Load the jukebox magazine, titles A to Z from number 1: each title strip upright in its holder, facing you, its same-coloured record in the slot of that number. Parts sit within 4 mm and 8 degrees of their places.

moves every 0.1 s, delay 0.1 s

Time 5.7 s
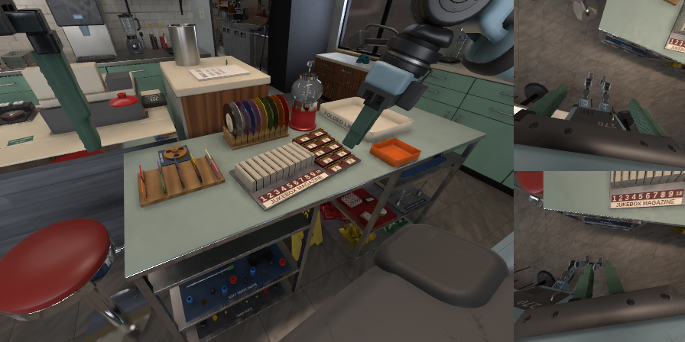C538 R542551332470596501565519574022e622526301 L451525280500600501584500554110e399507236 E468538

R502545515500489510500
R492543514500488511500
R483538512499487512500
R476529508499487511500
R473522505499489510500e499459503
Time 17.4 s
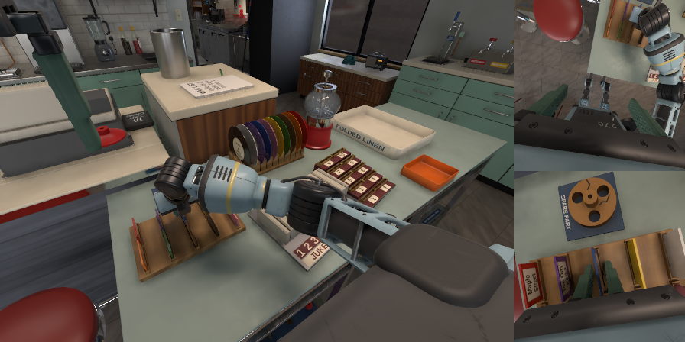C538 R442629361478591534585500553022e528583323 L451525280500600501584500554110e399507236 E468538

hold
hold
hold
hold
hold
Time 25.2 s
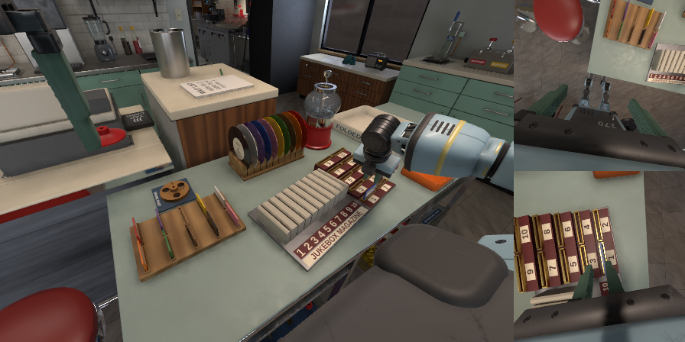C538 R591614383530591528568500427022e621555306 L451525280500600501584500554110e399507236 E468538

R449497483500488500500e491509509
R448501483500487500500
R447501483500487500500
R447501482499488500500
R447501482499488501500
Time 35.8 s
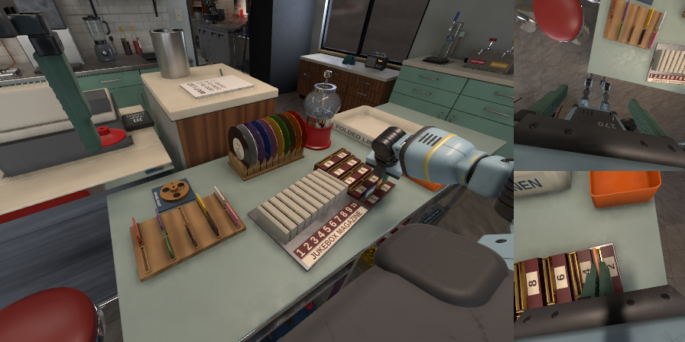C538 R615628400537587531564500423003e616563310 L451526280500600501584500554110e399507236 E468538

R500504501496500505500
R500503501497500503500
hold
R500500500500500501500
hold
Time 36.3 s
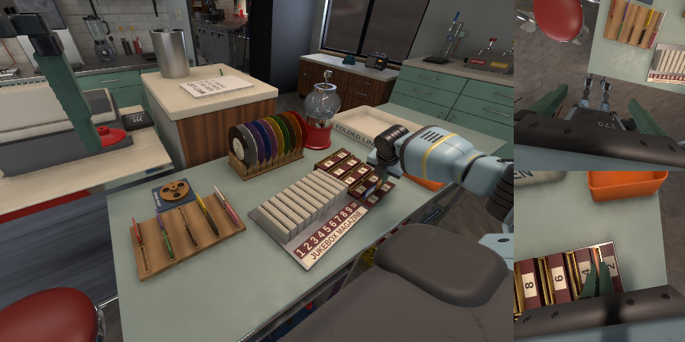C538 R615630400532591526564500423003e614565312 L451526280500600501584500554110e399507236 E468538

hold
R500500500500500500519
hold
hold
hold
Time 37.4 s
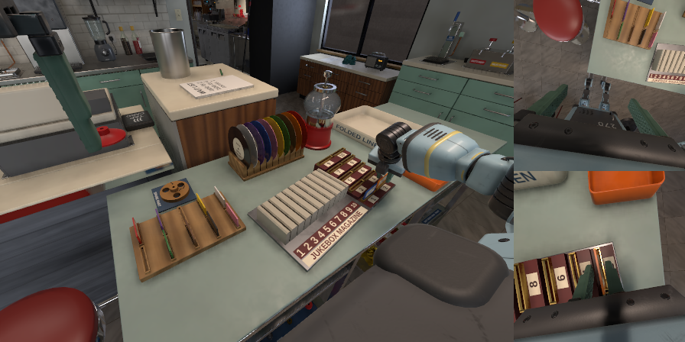C538 R615626400531591527564501423022e615563311 L451526280500600501584500554110e399507236 E468538

R475467497500493500500
R459479494499489500500e501492501
R449490494500486500500
R445497493500484500500
R444502492499484500500
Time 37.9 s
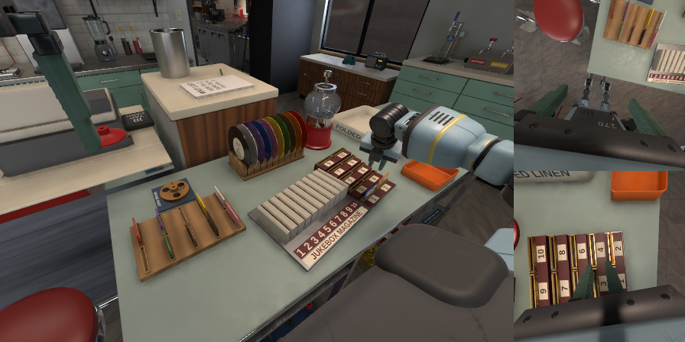C538 R602613398528591530573500432022e617558311 L451525280500600501584500554110e399507236 E468538

R444502493500484500500
R443501493500484501500
R444501493500485500500
R444501492500485500500
R444502492500484500500
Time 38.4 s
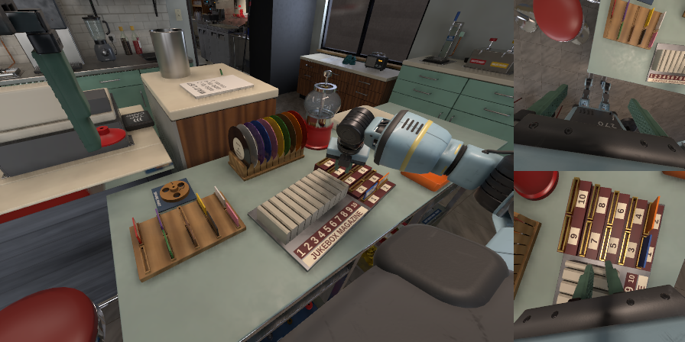C538 R568613394517591538591500459022e611564315 L451525280500600501584500554110e399507236 E468538

R443501492500484501500e478511513
R443501492500484500500e475510514
R444501492500484500500
R444502492499484500500
R444501492500484500500
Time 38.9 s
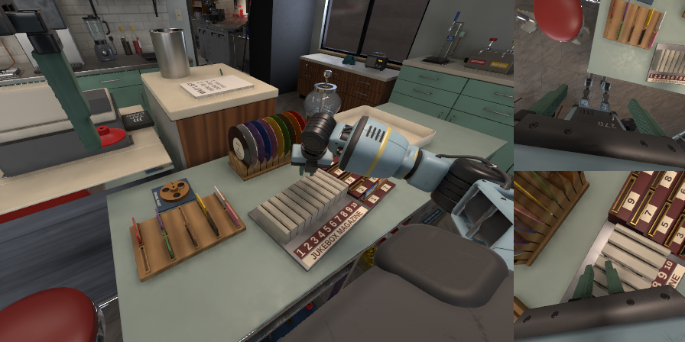C538 R538613389505591541599500488022e598571322 L451525280500600501584500554110e399507236 E468538

R444501492500484501500
R444502491500484501500
R444501491500485500500e464505510
R444501491500485500500e463503509
R443501492500484500500e462503507
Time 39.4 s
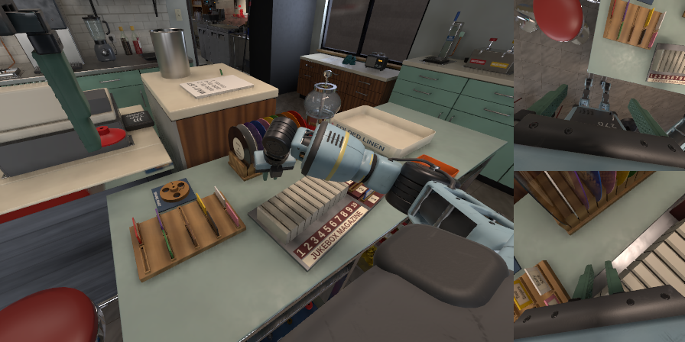C538 R507614384493591540598500518022e579576328 L451525280500600501584500554110e399507236 E468538

R444502491500484500500e460503506
R445501491500485501500
R449504491500486501500
R455508493500487500500
R470511495500491500500
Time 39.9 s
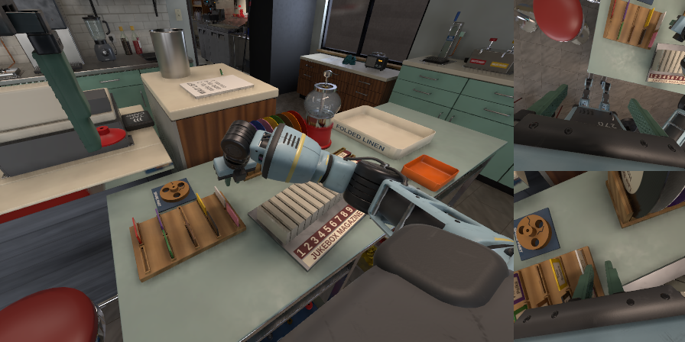C538 R477615380482591536589500545022e558578331 L451525280500600501584500554110e399507236 E468538

R486513497
R496509499500499501500
hold
hold
hold
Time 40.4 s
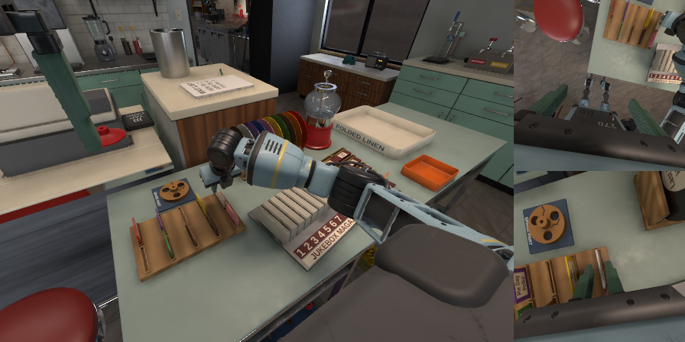C538 R469620378478591534585500553022e551579330 L451525280500600501584500554110e399507236 E468538

hold
R500504500
R500509500500499500500
R500515500
R500517500
R500516500
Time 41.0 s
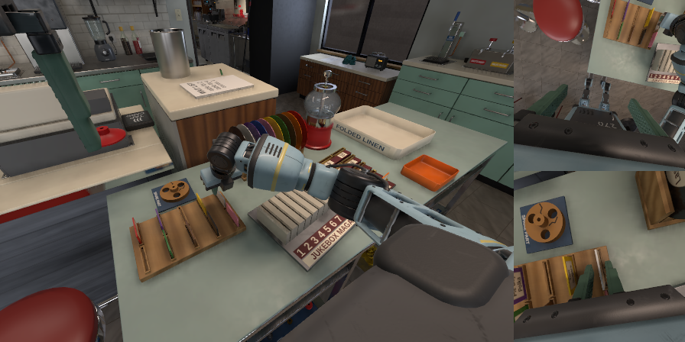C538 R469622378478591534585500553022e551581329 L451525280500600501584500554110e399507236 E468538

R500511500
R500506500
hold
hold
R500500500500500500478
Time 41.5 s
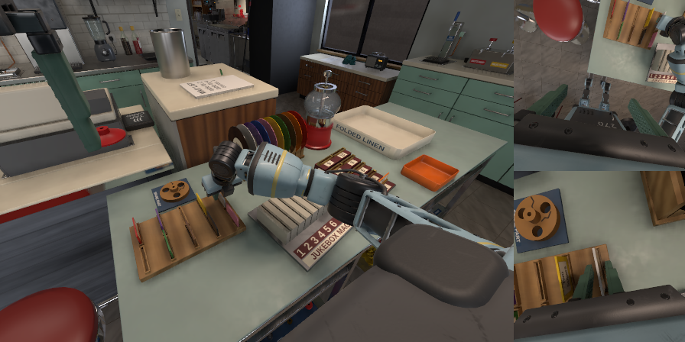C538 R469628378478591534585500553022e551583328 L451525280500600501584500554110e399507236 E468538

hold
hold
hold
hold
hold
R500492500
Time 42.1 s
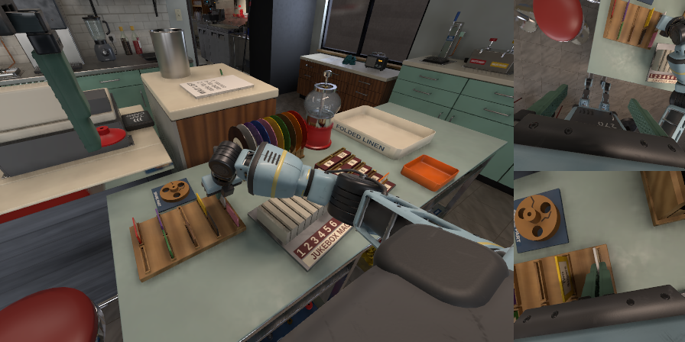C538 R468628378478591534585500553003e551583328 L451525280500600501584500554110e399507236 E468538

R501483500
R503469501501501500500e503485507
R509462502500503500500e507481508
R526466504500509500500
R543479507501515500500
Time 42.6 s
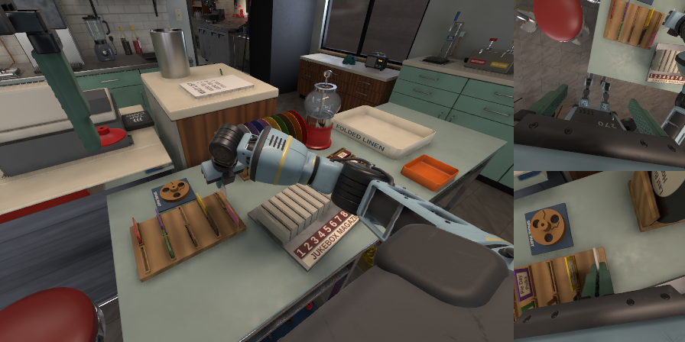C538 R470617379479591535586500551003e553578331 L451525280500600501584500554110e399507236 E468538

R553490508501518500500
R557497509501519500500
R558500509501520500500
R557500508501520500500
R558499508501520500500e537493493
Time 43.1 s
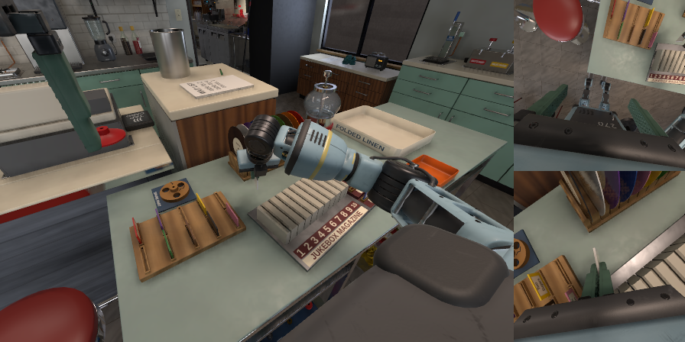C538 R501611383492590543598500517003e573576330 L451525280500600501584500554110e399507236 E468538

R558499509501520500500e537491492
R558500508501519499500
R558500507501519499500
R558500508501520500500
R558500508501520500500
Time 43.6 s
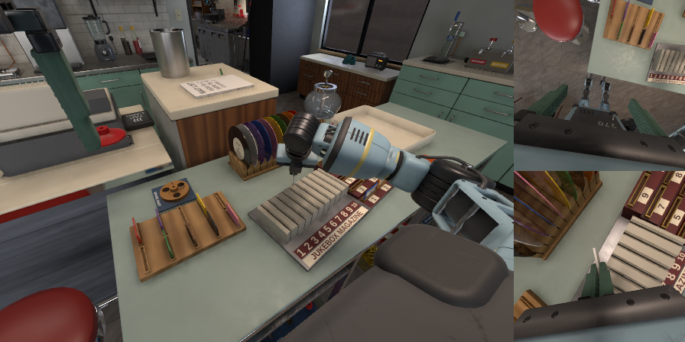C538 R533610387509589544598500480003e592573325 L451525280500600501584500554110e399507236 E468538

R558500507501520499500
R558499507501520499500
R558499507501520499500e523485488
R558500507501519499500
R558500507501519499500
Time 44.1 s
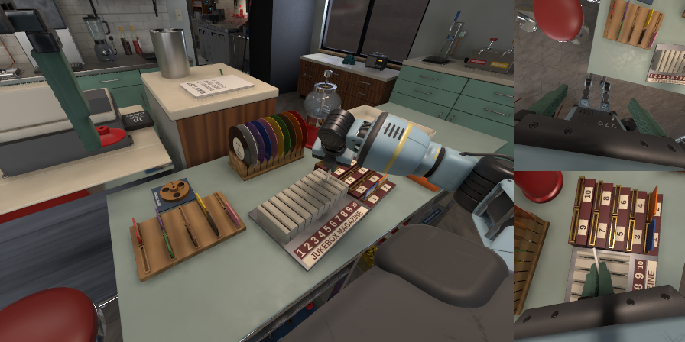C538 R564610391525588540584500446003e606567318 L451525280500600501584500554110e399507236 E468538

R556504506501519499500
R547514505501516499500
R535524504500512499500
R520525502500507499500
R507520500
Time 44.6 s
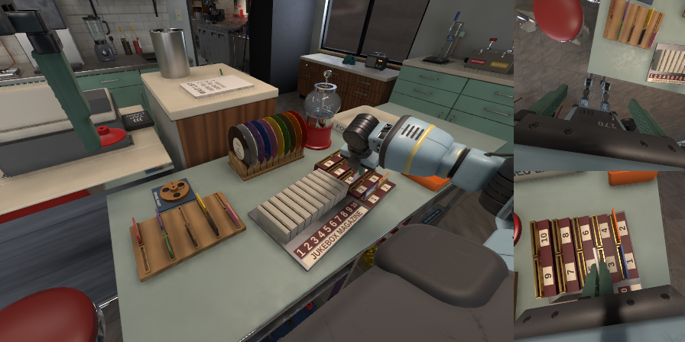C538 R589617394537588531565500424003e612564314 L451525280500600501584500554110e399507236 E468538

R501510499
R500503500
hold
R499500500
hold
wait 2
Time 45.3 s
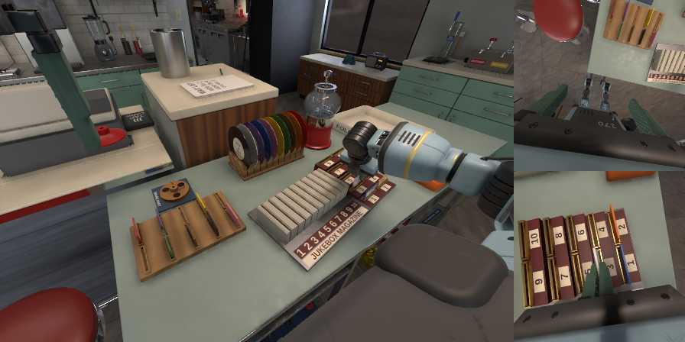C538 R590621394537587531564500424003e612565313 L451525280500600501584500554110e399507236 E468538

R500504500500501500500
R501507501
R501509501
R500508500
R498505498
R498502498500500501500
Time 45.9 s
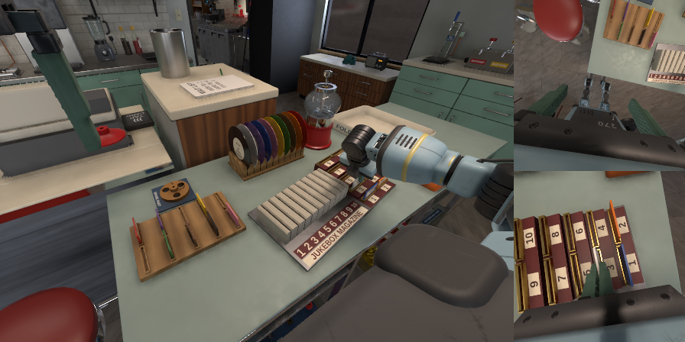C538 R590625394538587531564500423003e612566314 L451525280500600501584500554110e399507236 E468538

R499502499498500503500
R500504500496500505500
R500504501496500505500
R500503501497500503500
R500501501
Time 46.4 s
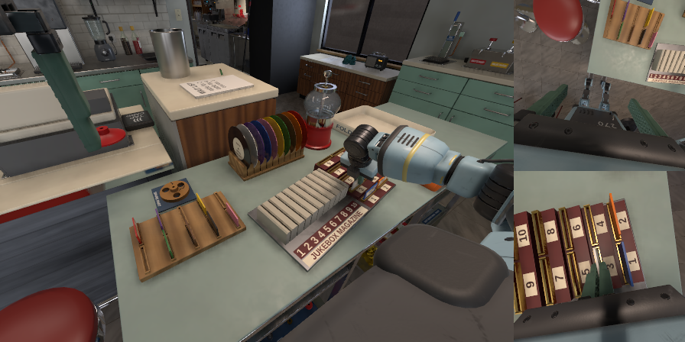C538 R590626394532591527564500423003e612567314 L451525280500600501584500554110e399507236 E468538

hold
hold
R500501500500500500519
hold
hold
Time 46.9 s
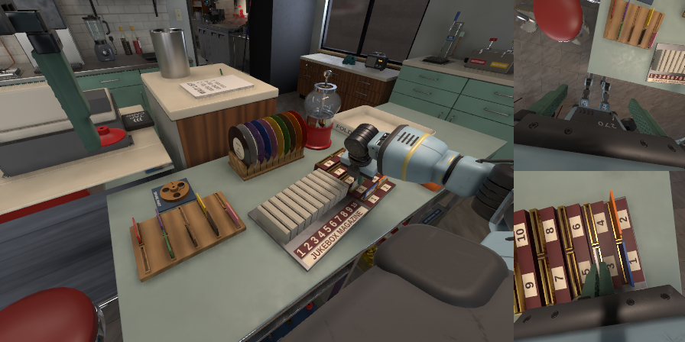C538 R590627394532591526564500423011e611567314 L451525280500600501584500554110e399507236 E468538

hold
hold
hold
R501492500
R499484500
R492474497500498500500
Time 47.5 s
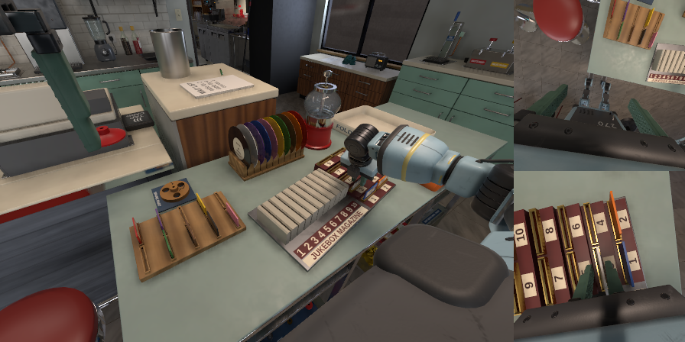C538 R590626394532591526564500423022e611567314 L451525280500600501584500554110e399507236 E468538

R482471493500495500500
R468480487500491500500
R455493482500488500500e497499503
R449500480500486500500
R448500480500486500500
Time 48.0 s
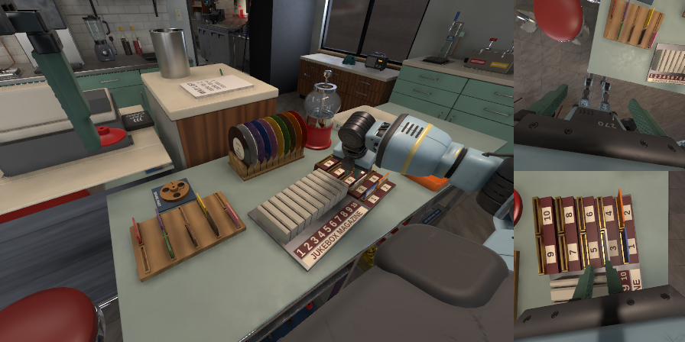C538 R577615389528591530573500432022e612564314 L451525280500600501584500554110e399507236 E468538

R448500480499486501500
R448500480499486501500
R448500480500485500500
R448500480500485500500
R448500480500486500500
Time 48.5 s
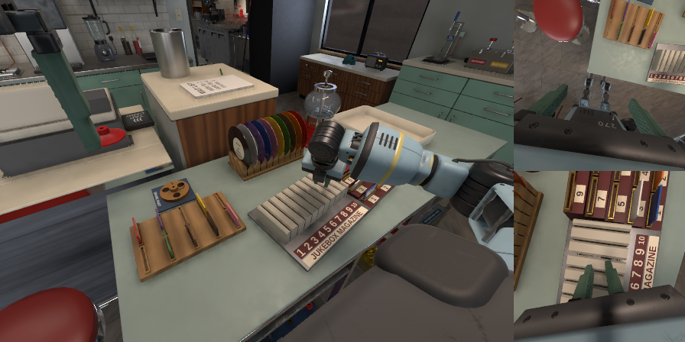C538 R551615379520591536587500451022e604570318 L451525280500600501584500554110e399507236 E468538

R448500480500486500500e473511512
R448500479500486500500
R448499479500486500500
R449500479499486501500
R449499480500486501500
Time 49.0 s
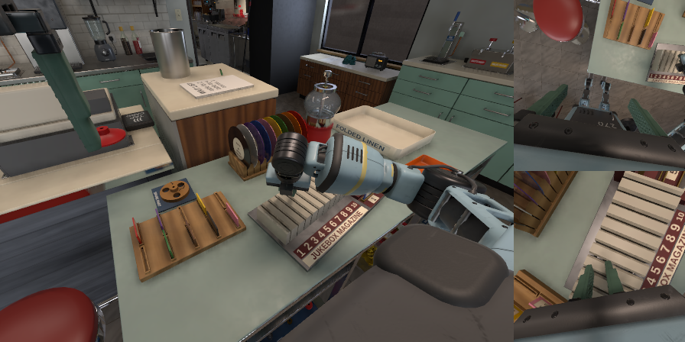C538 R520615367509591540598500479022e589577325 L451525280500600501584500554110e399507236 E468538

R448500479500486500500e463507508
R448500479500486500500e461505508
R448499479500485500500
R448500479500485500500
R448499479500486501500
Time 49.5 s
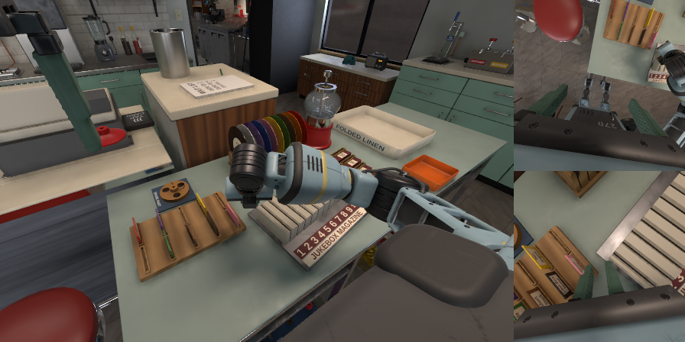C538 R492615355498591541600500506022e568581329 L451525280500600501584500554110e399507236 E468538

R448500479500486501500
R448500478500486500500e459499498
R448499479500486500500e459496497
R449499479500486500500e460497495
R449501478500486500500e460498492
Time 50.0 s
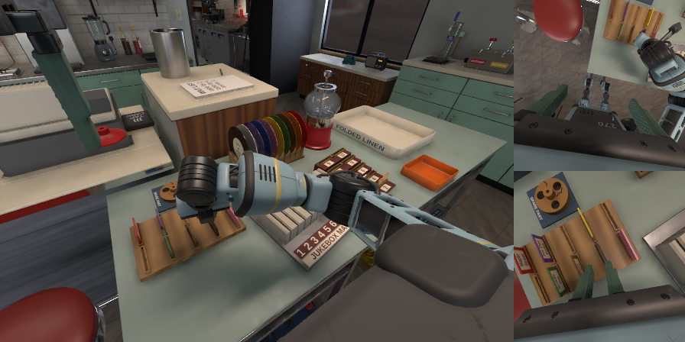C538 R466615345488591539596499529022e545582328 L451525280500600501584500554110e399507236 E468538

R453503480500487501500e464498491
R459507483500488501500e470499490
R473511488500492500500
R486511494500496500500
R496508498
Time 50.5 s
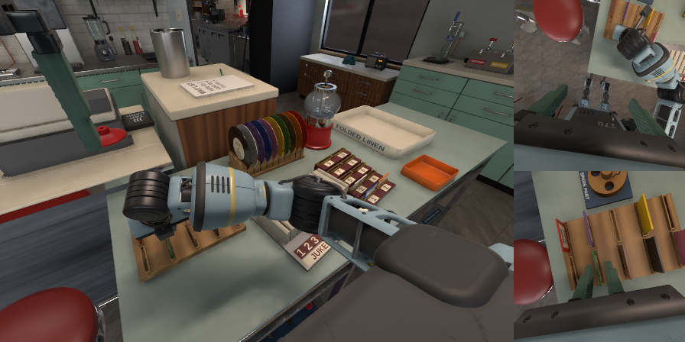C538 R442617335480591535586499551022e528582323 L451525280500600501584500554110e399507236 E468538

hold
hold
hold
hold
R500505500
R500510500
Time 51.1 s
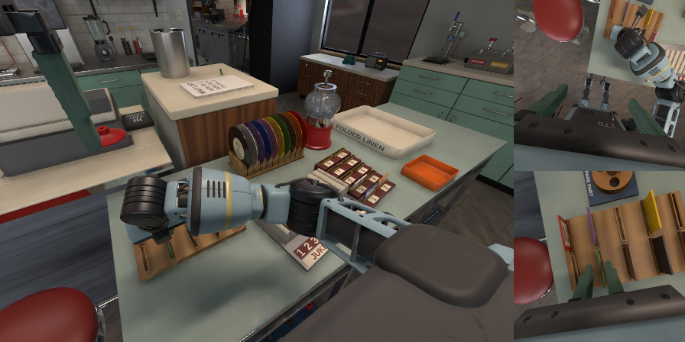C538 R440619334479591535585499553022e527582322 L451525280500600501584500554110e399507236 E468538

R500516500
R499519500
R499517500
R500512500
R500506500
